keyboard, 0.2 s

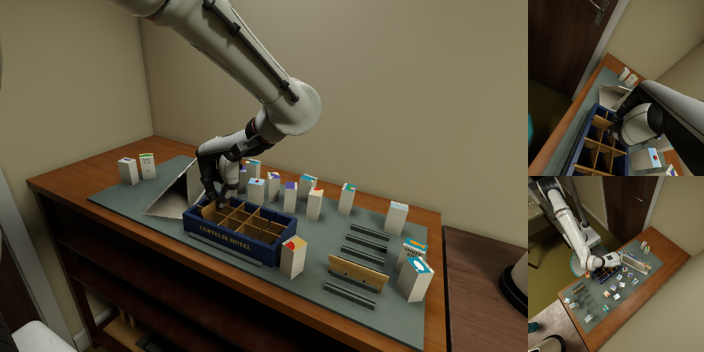R -93 357 561, -10 99 5, -81 -11 58, 0, tips 21 55 176, 23 74 178, 9 64 89, -15 61 79, -31 59 72. Base. Camera 436, 2 46 89, 100 -5 0

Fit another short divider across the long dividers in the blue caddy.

> f6 s1
